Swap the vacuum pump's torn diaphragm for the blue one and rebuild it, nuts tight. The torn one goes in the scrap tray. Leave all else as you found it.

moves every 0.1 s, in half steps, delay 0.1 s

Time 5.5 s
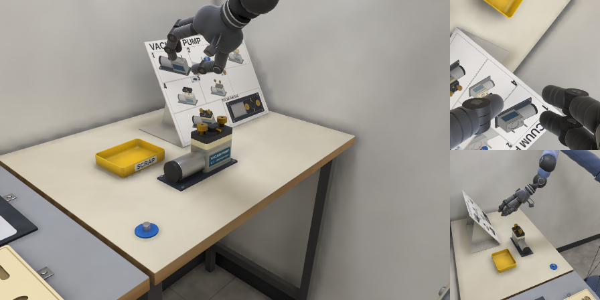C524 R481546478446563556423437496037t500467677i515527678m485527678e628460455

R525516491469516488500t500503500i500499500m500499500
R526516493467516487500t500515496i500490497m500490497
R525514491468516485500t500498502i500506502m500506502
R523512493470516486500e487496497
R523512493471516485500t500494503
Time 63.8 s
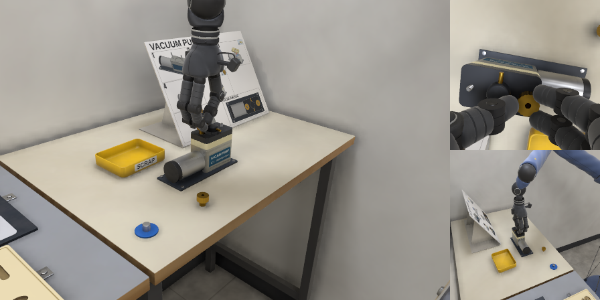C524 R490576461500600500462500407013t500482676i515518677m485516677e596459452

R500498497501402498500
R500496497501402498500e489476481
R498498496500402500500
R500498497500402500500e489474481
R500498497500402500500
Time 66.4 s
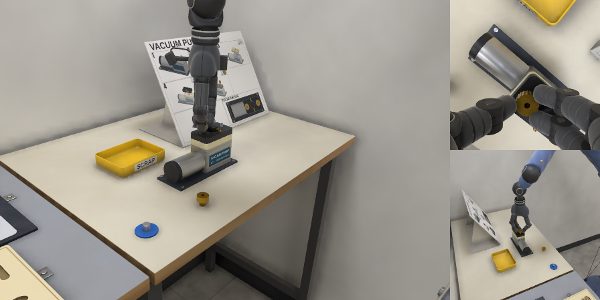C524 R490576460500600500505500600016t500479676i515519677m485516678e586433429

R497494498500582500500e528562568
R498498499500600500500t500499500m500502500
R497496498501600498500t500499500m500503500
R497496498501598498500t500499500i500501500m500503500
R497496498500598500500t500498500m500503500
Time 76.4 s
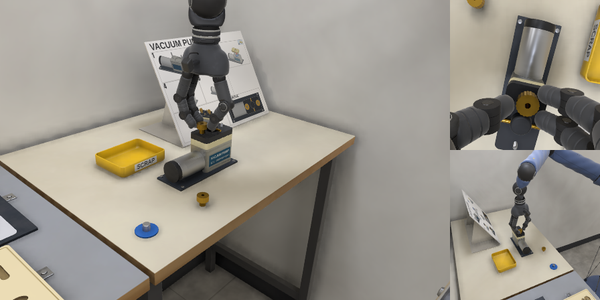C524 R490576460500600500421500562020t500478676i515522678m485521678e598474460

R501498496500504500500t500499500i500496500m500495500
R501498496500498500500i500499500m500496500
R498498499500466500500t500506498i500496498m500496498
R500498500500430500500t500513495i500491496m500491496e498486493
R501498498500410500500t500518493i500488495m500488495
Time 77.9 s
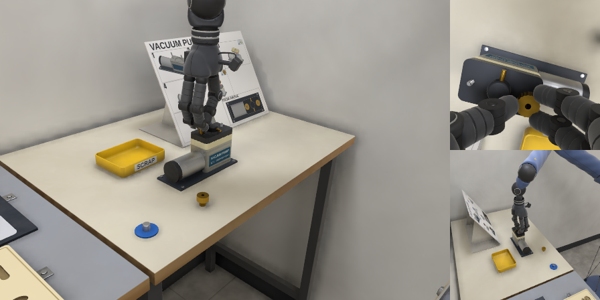C524 R490576461500600500471500404012t500482676i515518677m485515677e596458452

R500496497501402498500
R498498496501402498500e489476481
R500498497500402500500
R501496496500402500500e489474479
R500498497502404501500
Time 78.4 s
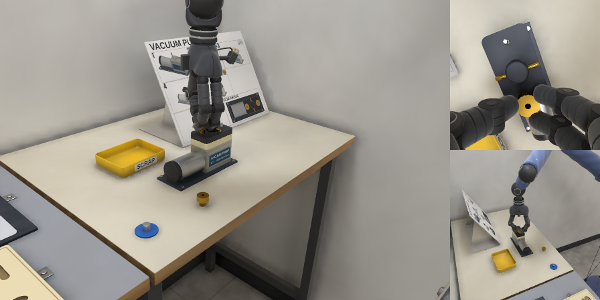C524 R489576461500600499561500420012t500482676i515518677m485515677e593450446

R501498496502404501500e486472476
R501498496501402498500
R500498497501400498500
R500498497502400501500e487474474
R502498497502398501500
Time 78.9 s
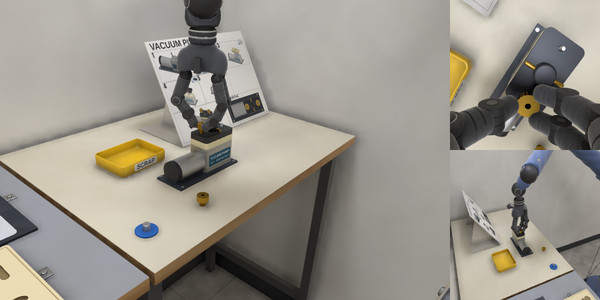C524 R489576460500600500600500502012t500482676i515518677m485515677e589441438

R502498497500398500500
R501496498500398500500e481474470
R501496498500396500500
R501496496500398500500m500491496
R502496497500404500500
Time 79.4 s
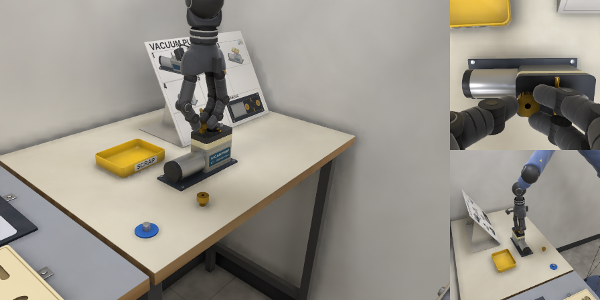C524 R489576460500600500553500585012t500482676i515518678m485515677e585433429

R502494497502412501500e488486480
R502492497502446501500e498500499
R501494498500482500500e504510514
hold
hold
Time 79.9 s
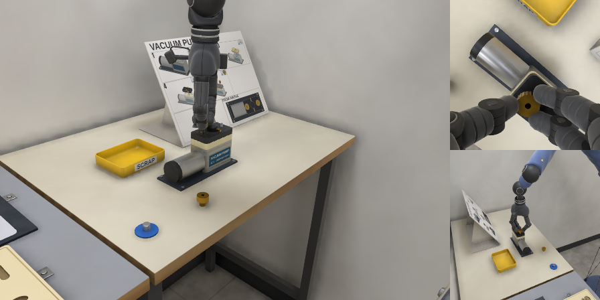C524 R490575460500600500504500600012t500482676i515518678m485515677e585431427

R498496496
hold
hold
hold
R508486486500508500500e519510518
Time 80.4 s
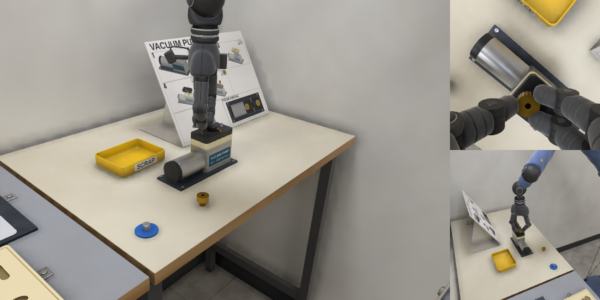C524 R490575460500600500504500600012t500482676i515518678m485515677e585431427

R521478473500516500500e542516531
R534484463500524500500e557528545
R540496455500530500500e559544557
R541508451501532498500e557556563
R541522451501532498500e549568567
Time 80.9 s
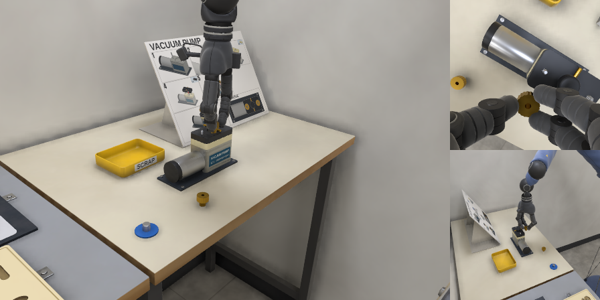C524 R499574450499600501527500596012t500482676i515518678m485515677e601439439

R537546456498530499500e539586574
R533570462498526499500m500491497e519582563
R524582470498520499500e501562541
R517578472498516499500
R513560480500512500500
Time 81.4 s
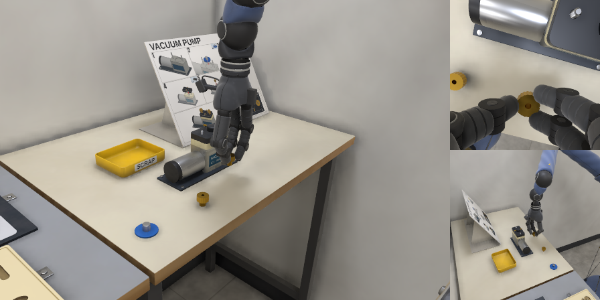C524 R507592441500600500549500587012t500482676i515518678m485516677e605457453

R510544487
R506534492500502500500
R501526496500502500500t500511495i500490496m500493498
R500514497t500504499i500497499m500498500
R500504497t500499500i500501500m500501500
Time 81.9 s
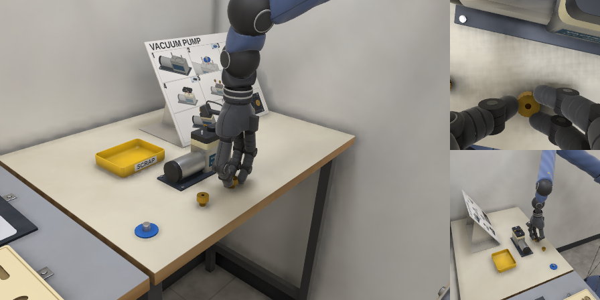C524 R508601440500600500552500586013t500482676i515518677m485516677e604463456

Rt500498500i500502500m500502500
Rt500497500i500503500m500503500
Rt500496500i500504500m500504500
hold
Ri500501500
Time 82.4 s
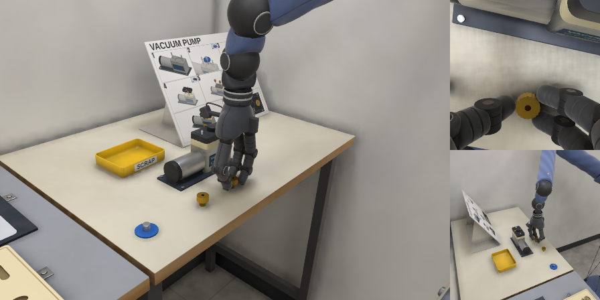C524 R508602440500600500552500586022t500477676i515523678m485520678e604463456

Rt500499500i500501500m500503500
R500494497t500495500i500504500m500506500
R498476499
R499456502500504500500t500495500i500504500m500505500
R493440512500514500500t500495500i500505500m500506500
R486432524500526500500t500495500i500505500e511474486
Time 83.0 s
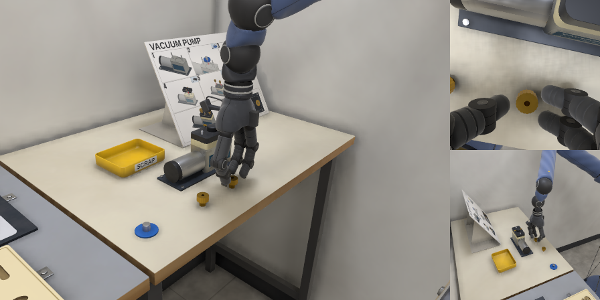C524 R508596440500600500554500584034t500471676i515527678m485527678e606460454

R482432532500532500500t500494500i500506500m500507500e507474485
R482438532501534498500
R483442535501534498500t500494500i500507500m500507500
R482448536500534500500i500505500
R483462535500534500500t500493500i500507500m500507500
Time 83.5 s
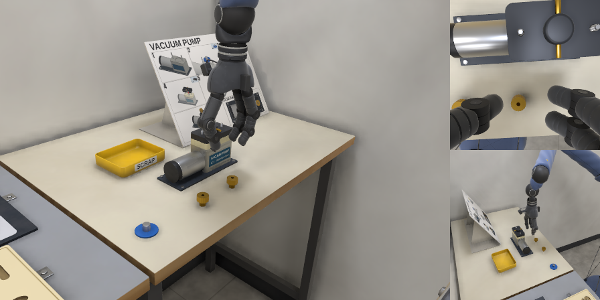C524 R504579450500600500577500564050t500463676i515536678m485536678e608454451

R481478534500534500500t500496500i500504500m500504500
R481488534501534498500t500494500i500505500m500505500
R481494534501534498500
R483496535502534501500i500503500
R483496535502534501500e485512506
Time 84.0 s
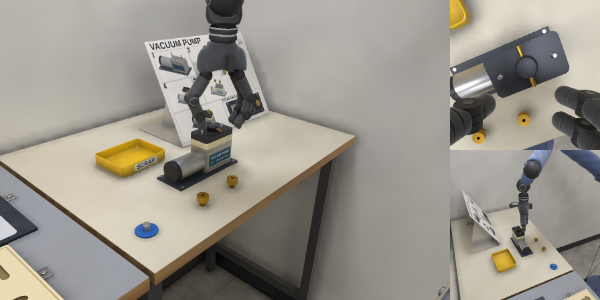C524 R499575460500600500594500535064t500455676i515542678m485542678e604456452

R485498529502530501500
R485500522500532500500
R492500514500556500500
R498498503502584501500
R500496497502596501500e503526515
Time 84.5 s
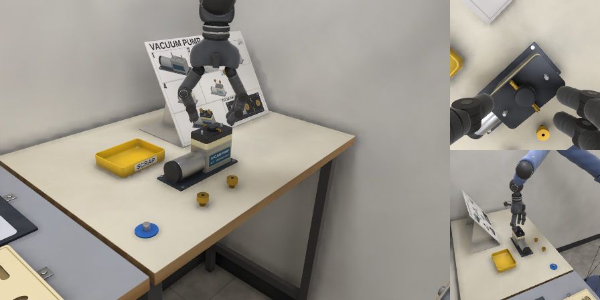C524 R495575468500600500600500491066t500455676i515543678m485543678e602461455

R501498496500596500500
R498496496500570500500
R500498497501532498500
hold
R500498497
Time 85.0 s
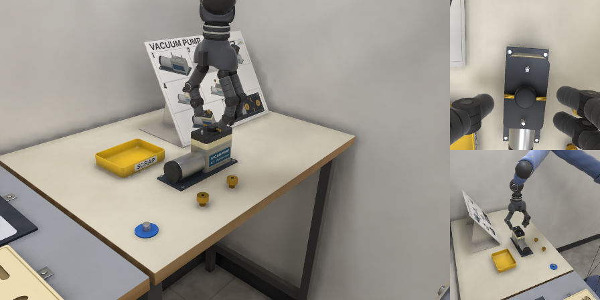C524 R496575467500600500577500436066t500455676i515543678m485543678e602464456

Ri500499500
R500508497t500502500i500498500m500499500e497498498
R500524497t500506500i500495500m500495500e491490493
R498530496t500504500i500497500m500497500e490496497
R498530496t500513498i500490499m500490499e493510505
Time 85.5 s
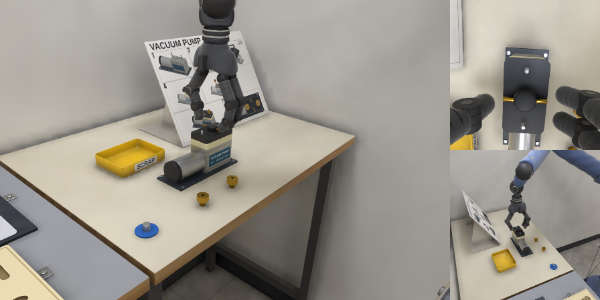C524 R496579467500600500577500436060t500458676i515541678m485541678e601463455

R500522497t500504500i500495500m500496500
R500510497t500504501i500496501m500496501
R500502497t500504500i500496500m500496500
Rt500516496i500487497m500487497
Rt500526491i500480494m500480494
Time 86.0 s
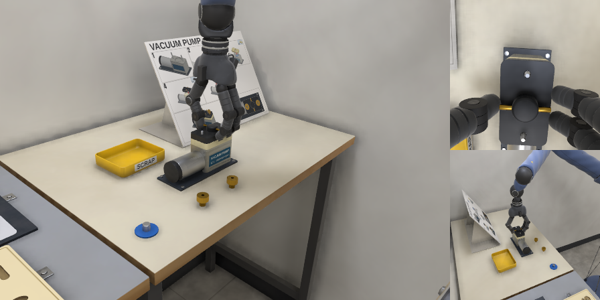C524 R495583467500600500577500436050t500464676i515536678m485537678e600464456

Rt500526491i500479494m500479494
Rt500527491i500478494m500478494
Rm500478495
R500490497
R500476497
R500464497
R501462496
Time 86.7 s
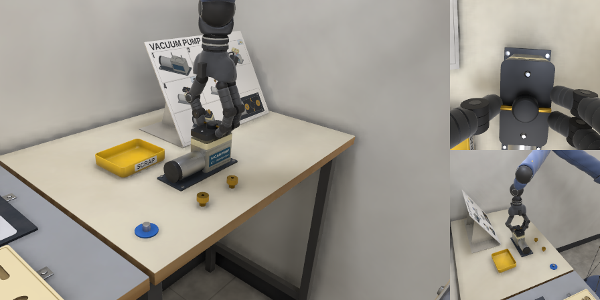C524 R495579467500600500577500436049t500464676i515536678m485536678e601462455

R500474497
R500486497
hold
hold
R500498500
R512494514
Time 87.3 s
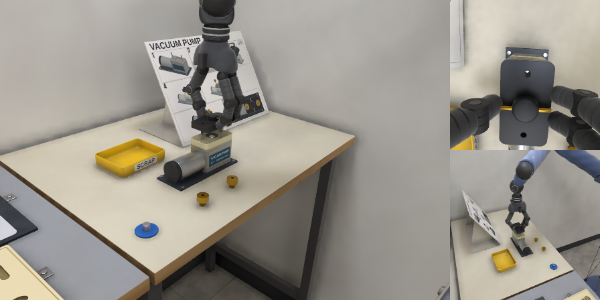C524 R496576467500600500577500436049t500464676i515536678m485536678e602461454

R527490534
R542492556e533504506
R555498572e539506508
R559506577e540514511
R556518577500500500500e536522516
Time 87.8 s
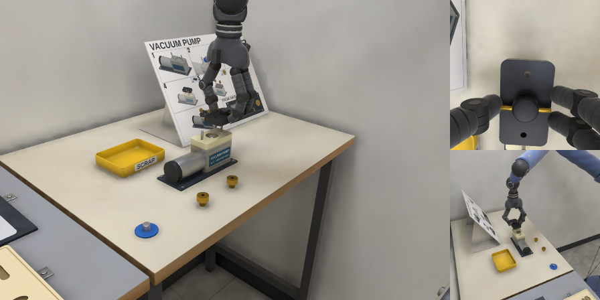C524 R506575482500600500577500436049t500464676i515536678m485536678e611462456

R551544568e525534520
R544564560e520542523
R539574554e514548524
R537570550e513546523
R530560536
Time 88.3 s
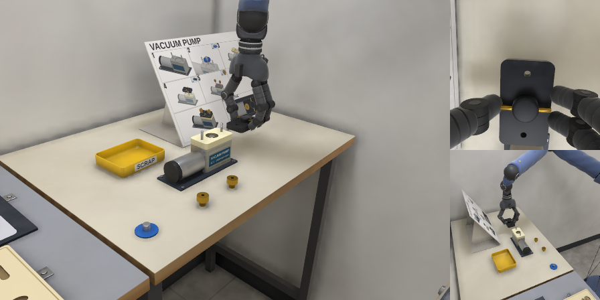C524 R519591500500600499577499436049t500464676i515536678m485536678e617472461

R520544526e512548520
R511534511e511554521
R505526504t500520494i500484496m500483496e505542517
R500514500t500507499i500494499m500494499
Rt500499500i500501500m500501500
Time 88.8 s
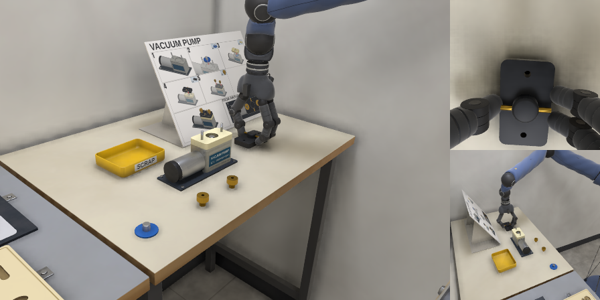C524 R524603506500600500577500436050t500464676i515536678m485536678e620481465

Rt500498500i500502500m500502500
Rt500497500i500503500m500503500
Rt500497500i500503500m500503500
hold
Rt500498500
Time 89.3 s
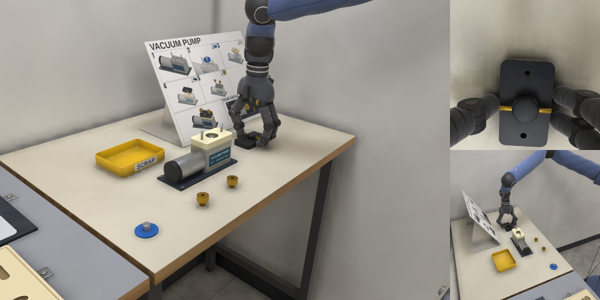C524 R524603506500600500577500436058t500460676i515540678m485540678e620481465

hold
Rt500498500i500501500m500501500
hold
R500488497t500497500i500503500m500503500
R500468497
R493450487
R481440470
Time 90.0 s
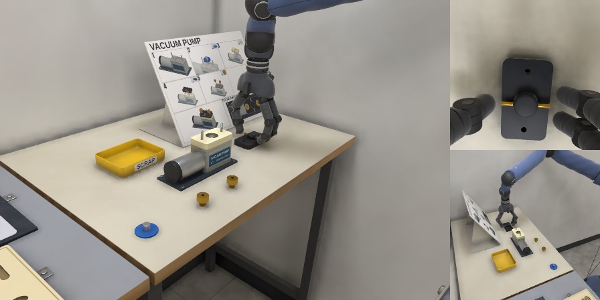C524 R523598505500600500577500436065t500456676i515543678m485543678e621478464

R467440451
R456448437e471472488
R450452430e464472487
R449454429e464476487
R449458429e463482489
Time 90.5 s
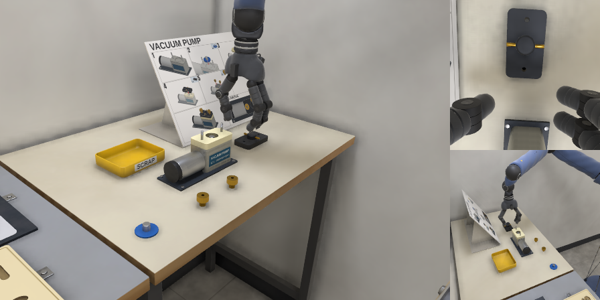C524 R511584489500600501577500436065t500456676i515543678m485543678e614470460

R449462426e462486490
R449468426e460486489
R450474430e458480485
R457478441e460468479
R469482455e470470479
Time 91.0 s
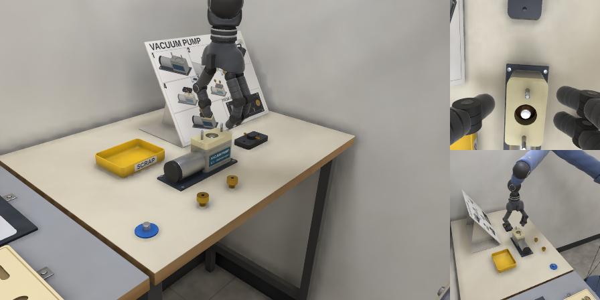C524 R498576471500600501577500436065t500456676i515543678m485543678e603462455

R482488471e483486489
hold
hold
R500498497
hold
